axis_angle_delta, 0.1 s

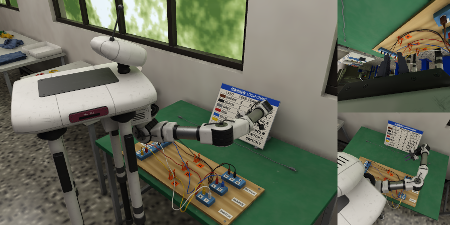R 709 -19 213, -51 45 -73, -36 -88 -30, 21. Base. Camera -97 -1136 1080, 33 82 -48, 92 -40 -5

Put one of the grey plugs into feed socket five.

position: 0.0 3.9 -0.1; rotation: 0.45 -0.61 0.65 9.9
base: 0.0 0.0 0.0
